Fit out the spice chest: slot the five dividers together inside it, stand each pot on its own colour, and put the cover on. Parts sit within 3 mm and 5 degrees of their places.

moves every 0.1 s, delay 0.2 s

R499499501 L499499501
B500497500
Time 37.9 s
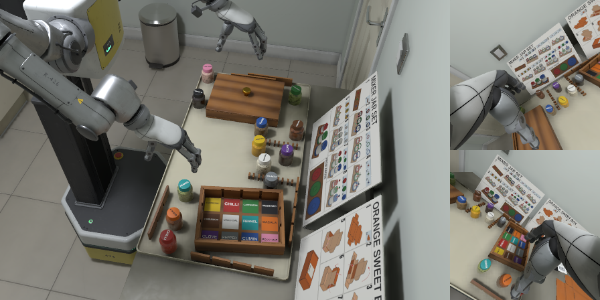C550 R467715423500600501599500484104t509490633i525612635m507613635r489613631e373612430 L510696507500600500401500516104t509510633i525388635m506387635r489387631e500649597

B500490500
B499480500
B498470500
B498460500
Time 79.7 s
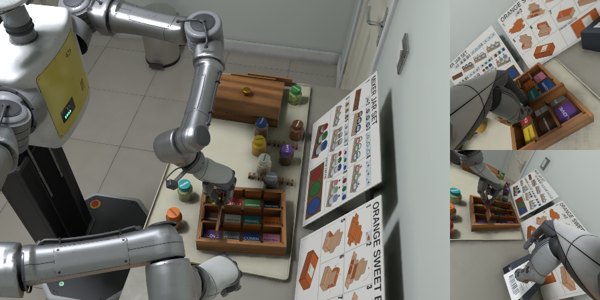C550 R496729344499600500576500565031t513518634i517583635m507547580r489543571e392661325 L498754417505600499400505508000t517457634i518442635m507451568r489454560e485678502

Lt502475489
Lt502474488
Lt502474488
L499498501499499498500t502474488
L499497502499496496500t502474488
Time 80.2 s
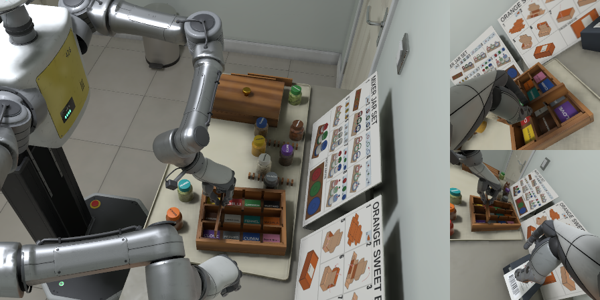C550 R496729344499600500576500565031t513518634i517583635m507547580r489543571e393661325 L498754417505600499400505508000t517458634i519442635m507451568r489454560e485678502

L498497502499495495500t502474488
L498498501499496497500t502474489
Lt502474489
L500499502500499499500t502474489
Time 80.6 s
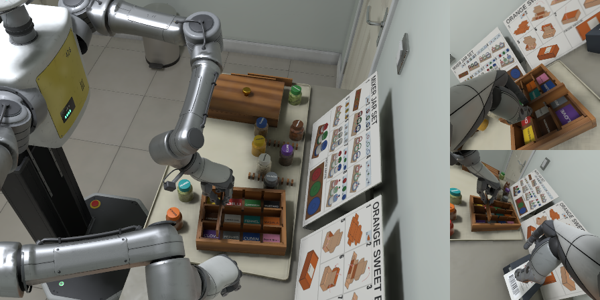C550 R496729344499600500576500565031t513518634i517583635m507547580r489543571e392661325 L497753417511599498401511503000t517458634i519442635m507451568r489454560e484678500

Lt502474488
Lt502474488
Lt502474488
L499500501t502474488
L499502501499500500500t502475488
L499504502t502475489
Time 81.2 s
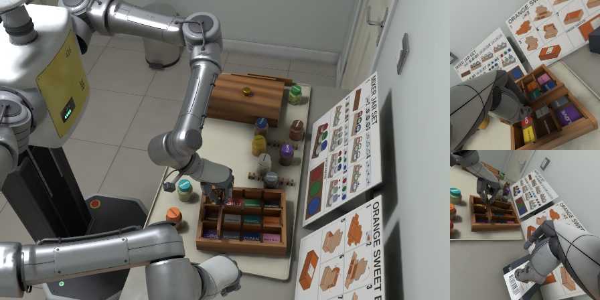C550 R496729344499600500576500565031t513518634i517583635m507547580r489543571e393661325 L498753417511599498401511502000t517457634i519442635m507451568r489454560e484678499

L499505502t502475489
L499505501t502474489
L499505501t502474488
L499504501t502474488
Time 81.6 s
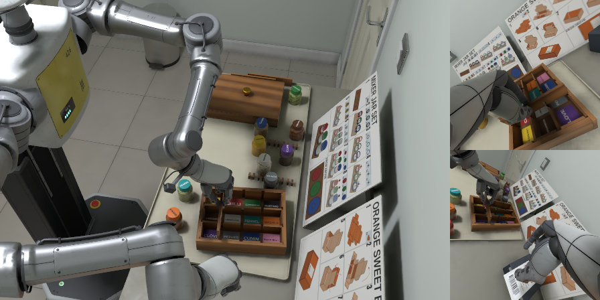C550 R496729344499600500576500565031t513518634i517583635m507547580r489543571e393661325 L498755417511599498401511502000t517458634i519442635m507451568r489454560e484679499

L499503501t502474488
L499502501t502474488
Lt502475489
Lt502475489
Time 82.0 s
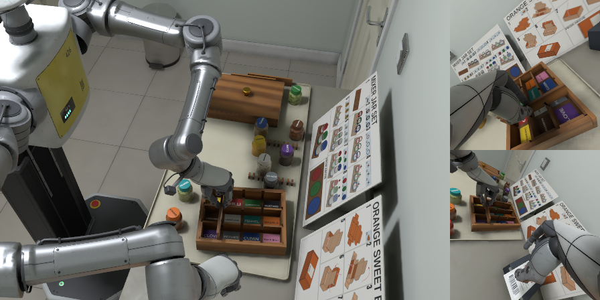C550 R496729344499600500576500565031t513518634i517583635m507547580r489543571e393661325 L498757417511599498401511502000t517458634i519442635m507451568r489454560e484680499

Lt502475489
Lt502475489
L499499501500500501500t501487495i502514494
Lt500500499i500501500
L499496501t500501500i500499500
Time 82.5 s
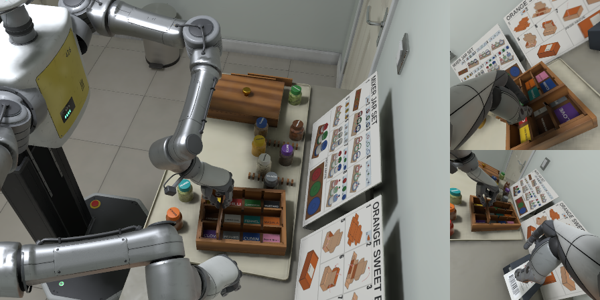C550 R496729344499600500576500565031t513518634i517583635m507547580r489543571e393661325 L498757417511599498401511502000t517458634i519442635m507451568r489454560e484680499

L499492501
L499488501t500499500i500499499
L499486501t500500499
L499489501t500503500i500496500
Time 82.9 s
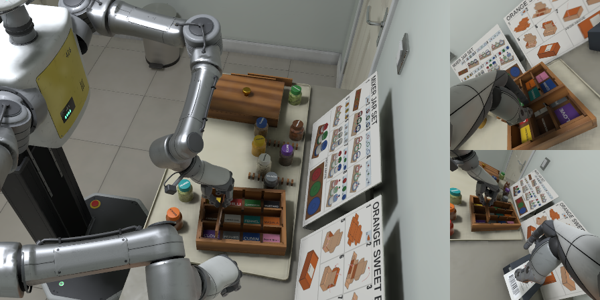C550 R496729344499600500576500565031t513518634i517583635m507547580r489543571e392661325 L498755417511599498401511502000t517460634i519440636m507451568r489454560e484678500

L499494502t499504500i499496500
Lm500500501r500501501
Lt500501500m500502504r500502505
Lm500503505r500502508
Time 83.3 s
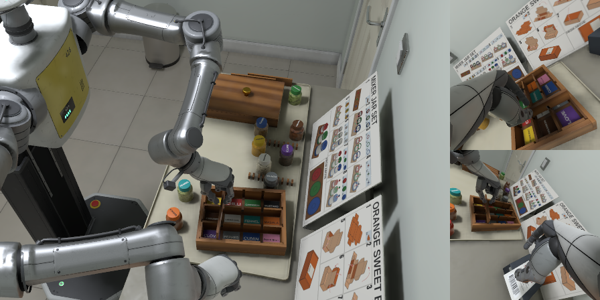C550 R496729344499600500576500565031t513518634i517583635m507547580r489543571e392661325 L498752417511599497401511502003t516463634i518436635m507451568r489454560e484677500

L499499500500501501500t500498501i499502501m500501511r500502510
L500500498501502503500t500497501i499504501
L500500496501503504500t501497501i500505500
L500500496501503505500t501495500i501507499
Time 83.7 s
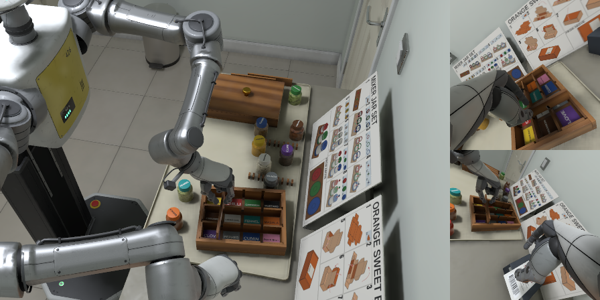C550 R496729344499600500576500565031t513518634i517583635m507547580r489543571e393661325 L498752417509600498400509503001t516462634i517436636m507454579r489457571e484677500

L499500497501502504500t501495500i501507499
L500500498501501503500t501495500
L499500499500501503500t501496499i501504499
L499500500500501502500t502481493i503518493m500500498r500499498
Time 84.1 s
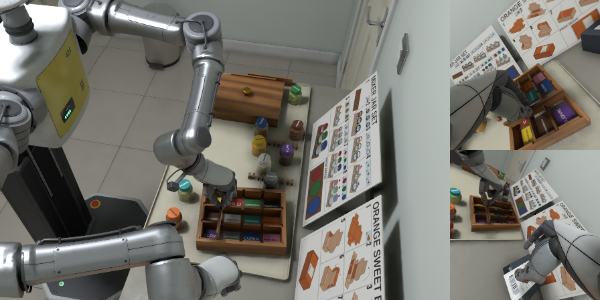C550 R496729344499600500576500565031t513518634i517583635m507547580r489543571e393661325 L498753415503600500400503506000t517457635i518443636m507453580r489457571e484678500

L500503500500501501500t502480492i503519492m500500496r500500497
L500510500t502483494i503517494r500500497
L499517501t502483493i503517493m500500497r500500497
L498521501t502485494i500516493m500500497
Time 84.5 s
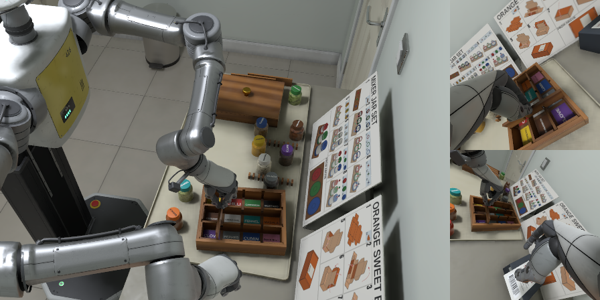C550 R496729344500600500576500565031t513518634i517583635m507547580r489543571e393661325 L498754414501600500400501507000t518455634i521445636m507453577r489457569e484679500

L499528501t501490497i502510496m500500498r500499498e498522496
L500534501501500501500t500493498i501508497m500499500
L501531500t500495499m500500501r500500501
R502501499 L502501499500500500500t500497499i501515495r500500501
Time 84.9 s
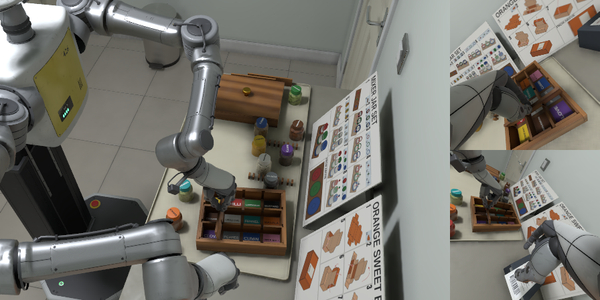C550 R495728345500600500576500565031t513518634i517583635m507547580r489543571e393662326 L498758415501600499400501507000t519450632i518439637m507453574r489456566e484682500

Lt500495499i503515495
Lt500495499i502513496
R498497502 Lt500495499i501510497
L497504501m500500501
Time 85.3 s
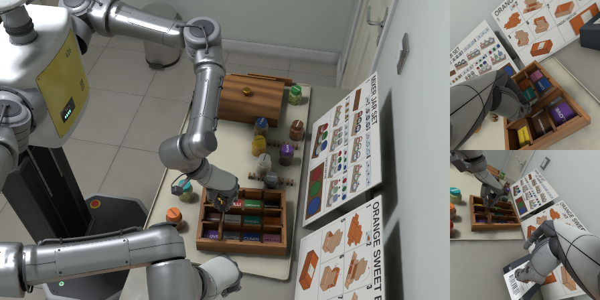C550 R496729344499600500576500565031t513518634i517583635m507547580r489543571e393662325 L499757414500600499400500507000t518454634i518442636m507453575r489456567e485681500

L498504501t500495498
L499503501t500494498
L499502501t501495498i502509497r500500501
L498501501t501495498
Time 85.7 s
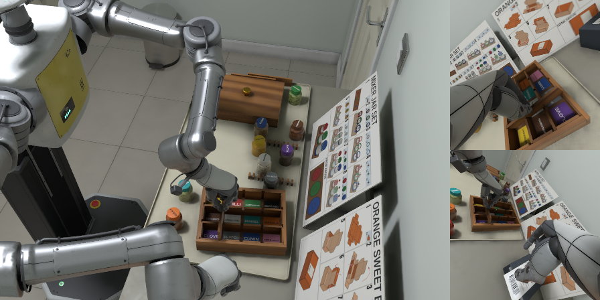C550 R496729344500600500576500565031t513518634i517583635m507547580r489543571e393662325 L499757414501600499400501507000t518454634i518443636m507453576r489456567e485681500

L498500502t501496498
L498499502t501494498
Lt501495498i501506498
L498497501t500500499i499499499m500500502r500501501
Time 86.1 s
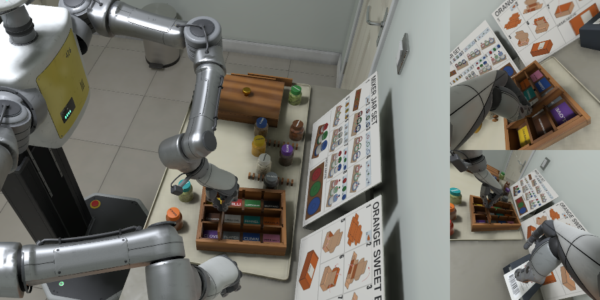C550 R496729344499600500576500565031t513518634i517583635m507547580r489543571e392662325 L499757414501600499400501507000t518456634i519445636m507453576r489456568e485681500

L498496502498500499500t499507500i498490501m500500503r500501503
L498497505494500497500t499509500i498487500m500500504
L497499507491500495500
L497500508489501494500i499494499m500500501
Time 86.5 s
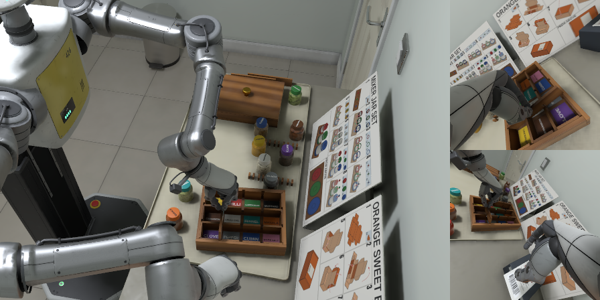C550 R496729344500600500576500565031t513518634i517583635m507547580r489543571e392662325 L498756415502600496400503507000t517462634i517439637m507453579r489457571e485681502

L497500507489501494500
L497500507491500495500
L498502504494500496500
L499507501
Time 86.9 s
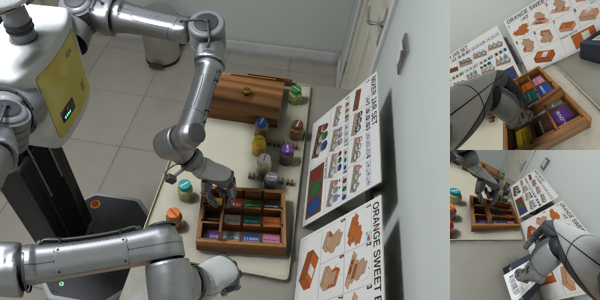C550 R496729344499600500576500565031t513518634i517583635m507547580r489543571e392662325 L498756417511598481401512507006t516466634i516433636m507453580r489457571e487681508

L500510499
L501510499
L500506499
L500502501
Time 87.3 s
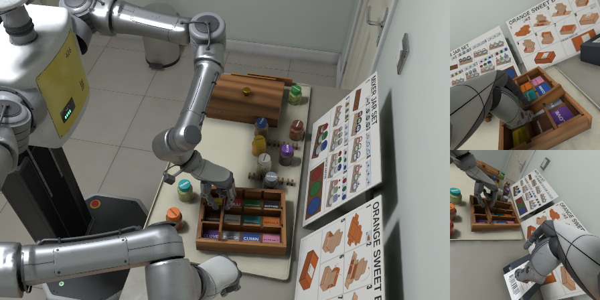C550 R496729344499600500576500565031t513518634i517583635m507547580r489543571e392662325 L498760416512597479401514507006t516466634i516433636m507453580r489457571e487684508

hold
hold
L499499501
R501501507500498500500t501503500i500497500 L500499502500500502500
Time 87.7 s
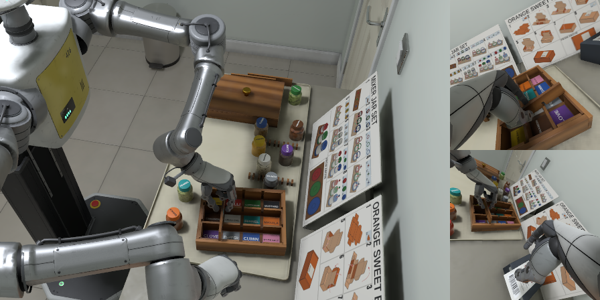C550 R496729344499600500576500565031t513518634i517583635m507547580r489543571e392662325 L498761416512597479401514507006t516466634i516433636m507453580r489457571e487685508

R506504520500493500500t501505500i500495500 L502499505500500506500
R512509533500488500500 L504499510499500507500
R517514543500485500500t501505500i500495500 L503500514499500505500
R519518548500483500500t501505500i500495500 L502502517
R518520549500483500500t501505500i500495500e541517511 L500503517
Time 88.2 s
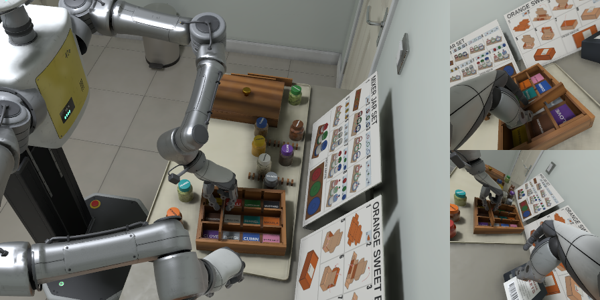C550 R499732353499600500568500573025t514522634i517579635m507547580r489543571e401665327 L499761419505598479400507507006t516466634i516433636m507453580r489457571e488685513

R518521548500483499500t501505500i500495500e542515514 L500503515
R518520548500483499500t501505500i500495500 L499503511
R518521548500482499500t501505500i500495500 L499503507
R518523548499483499500t501505500i500495500
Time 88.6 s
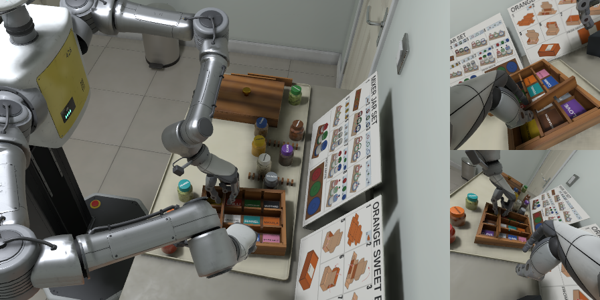C550 R508741373499600500548500588016t515528635i517573636m507547580r489543571e417672332 L500762425504598478400506507006t516466634i516433636m507453580r489457571e489685518

R518524548500483500500t501505500i500495500
R517524547500483500500t501505500i500495500e543522529
R516524543500485499500t501505500i500495500
R513522536500488499500t501505500i500494500
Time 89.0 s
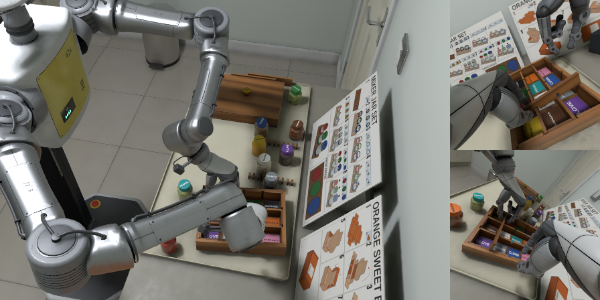C550 R515751393499600500524500597007t516534635i517567636m507547580r489543571e434681342 L500763426504598479400506507006t516466634i516433636m507453580r489457571e489685519

R508518525500491499500t501505500i501494500
R503510512t501505500i501494500
R500504504t501505500i501494500
R499501501t501505500
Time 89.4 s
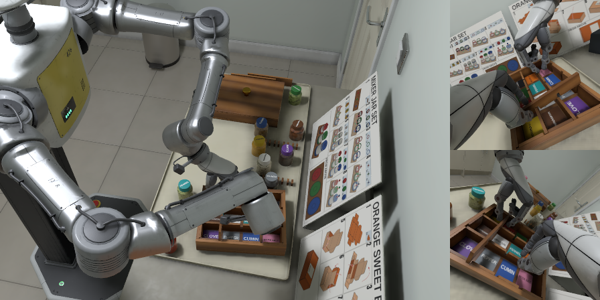C550 R521760406500600500508500600000t517541635i517560636m507547580r489543571e443687350 L500763426504598479400506507006t516466634i516433636m507453580r489457571e489685518

R499502501t501509497i502490497m500500499
R499502501t503524490i505475489m500500497r500500497
R499502501t502520492i503479491m500500496
R499503501t502510497i502489496r500500497
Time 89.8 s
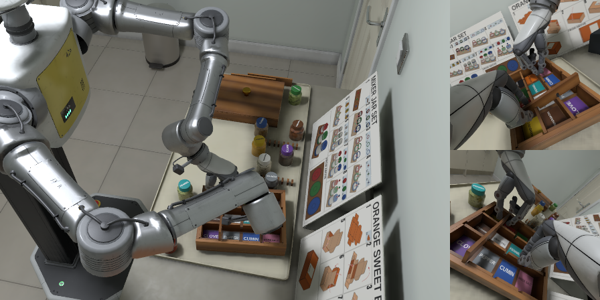C550 R521761406500600500508500600000t518545634i518556636m507547580r489543571e443688350 L500763426504598479400506507006t516466634i516433636m507453580r489457571e489685518

R498503501t501503499i501496499m500500497r500500497
R498503501m500500497r500500497
R499502501t501503498i500496498m500500497r500500497
Rt501503498m500500498r500501498
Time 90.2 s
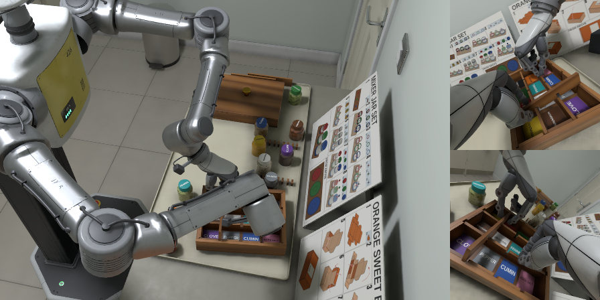C550 R521763406500600500508500600000t517544635i519556636m507548575r489544567e443689350 L500763426504598479400506507006t516466634i516433636m507453580r489457571e489685518

Rt503515494i502486494r500501500
Rt504522492i503483492m500500501
Rt507533485i506473485m500499500r500501500
Rt506529488i505477488m500500499
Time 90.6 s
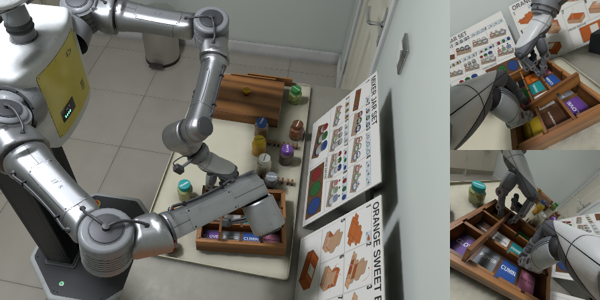C550 R521763406501600500508500600000t517542634i519552635m507548573r489544565e443689350 L500763426504598479400506507006t516466634i516433636m507453580r489457571e489685518

R499501501t509543476i509461474m500500497r500501498 Li501504500
Rt508538480i508465479r500501497 Lt501497501i501507500
Rt504534484i507468482m500501498 L500500501i501507500
Rt504534484i506469483 Lt501496500i501507499
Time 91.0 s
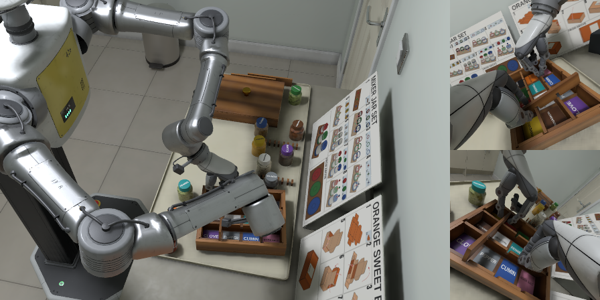C550 R521763406501600500508500600000t518545634i518554635m507547571r489546564e443689350 L500763426504598479400506507005t516466634i517435636m507453580r489457571e489685518

Rt504534483i507467481 Lt501495500i501506499
Rt504529487i506472486r500500501 Lt501495500
Rt502524490i504477489m500500501r500499501 Lt500499500i500502500
Rt502518493i503482492m500499502r500499502 Lt501488495i502514494m500500498r500500499
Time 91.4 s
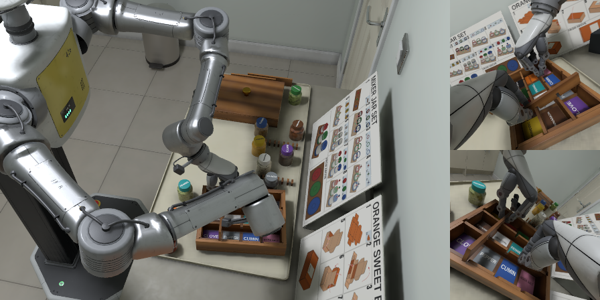C550 R521763406501600500508500600000t518545634i518554635m507548570r489546562e443689350 L500763426504598479400506507000t517462635i518442636m507453580r489457571e489685518

Rt501513496i502488496m500499503r500499502 Lt503476489i505526487m500500496r500500497
Rt501509497i501492497m500499503r500499503 Lt504468484i507532481
Rt501509497m500500503r500499503 Lt504468485i507531483m500500497r500500497
Rt501510497m500500503 Lt503468485m500500497r500500497
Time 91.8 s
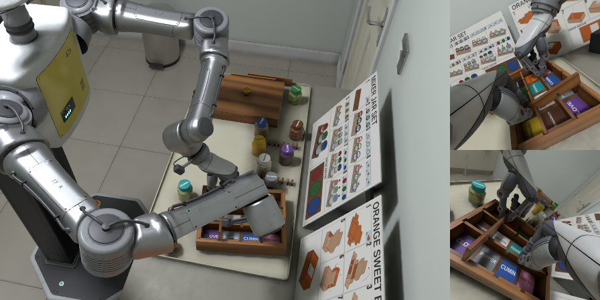C550 R521763406501600500508500600000t517543635i519554635m507547572r489545564e443689350 L500763426504598479400506507000t517460634i518444635m507453577r489457569e489685518

Rt501511497i501493498r500500502 Lt503469486m500500497r500500497
Rt501512496i501492497 Lt503469485m500500497r500500497
Rt501511496 Lt503469485m500500497r500499497
Rt500503499i499501500m500500502r500500501 Lt503469485m500500497r500499497
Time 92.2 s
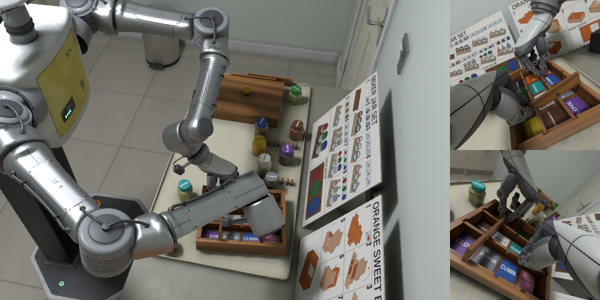C550 R521763406501600500508500600000t517543635i519554635m507547576r489544567e443689350 L500763426504598479400506507000t517459634i518444635m507453574r489457565e489685518

Rt501504499m500500503r500499502 Lt503469485m500500497r500499497
Rm500500503r500499503 L499496501501500500500t503469485i507532482m500500497r500499498
Rm500500502 L498494501502500500500t503469486m500499498
L498492501504500500500t503469486m500499498r500498499
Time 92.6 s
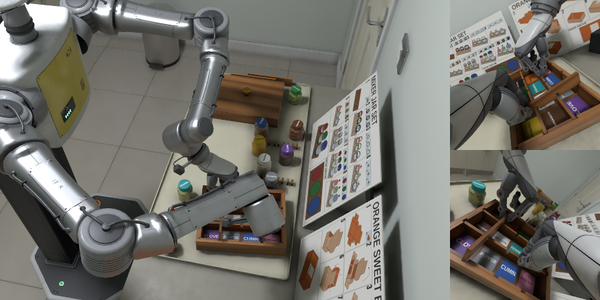C550 R521763406501600500508500600000t517541635i518553635m507547578r489544569e443689350 L500763426504598479400506507000t517459634i518444635m507453570r489455562e489685518

Rm500500501r500500501 L498490500506500500500t503470486m500499499
L498488499507500499500t503470486
L498488498507500499500t503469485
L499488499507500499500t503469485
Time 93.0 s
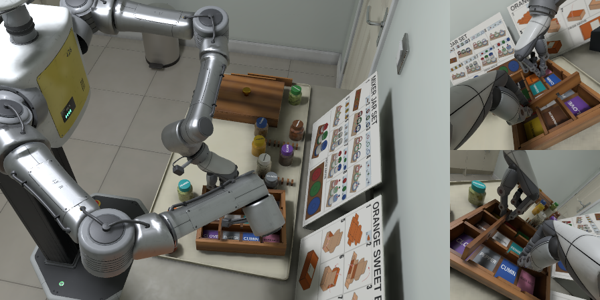C550 R521763406500600500508500600000t517541636i518553635m507547580r489543571e443689350 L500760426505599486400506507000t517459634i518444635m507452568r489453560e489681514

L499488500507500500500t503469485
L499490501506500500500t503469485
Rt501505499i500502501 L499492502505500500500t503469485
Rt501504499 L500495503t503469486
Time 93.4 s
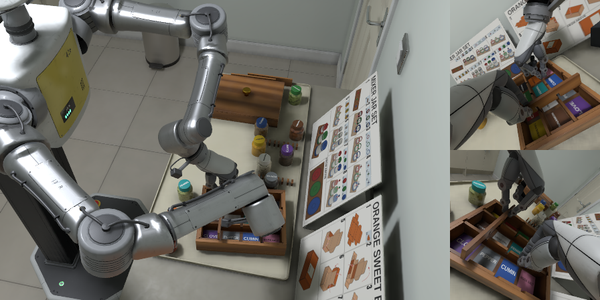C550 R521763406501600500508500600000t517541635i518553635m507547580r489543571e443689350 L499756425506600496400506507000t517459634i518444635m507452568r489453560e487677510

L500497502t503469486
Rt501504499 Lt503469486
Rt501505499i500501500 Lt503469485
Ri500501500 Lt503469485
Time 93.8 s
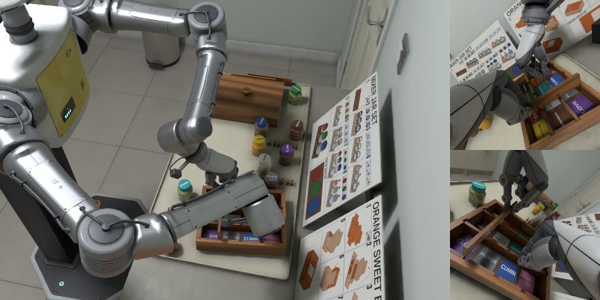C550 R521763406501600500508500600000t517541636i519554635m507547580r489543571e443689350 L500754426506600499400506508000t517459634i518444635m507452568r489453560e487676509

Rt501503499i500502501 Lt503469485
Lt503469485
Lt503469486
Rt501507498i500498499m500500499r500500499 Lt503470486
Rt501507498i500497499m500500497r500500497 Lt503470486
Rm500500496 L500500501499499499500t503469486
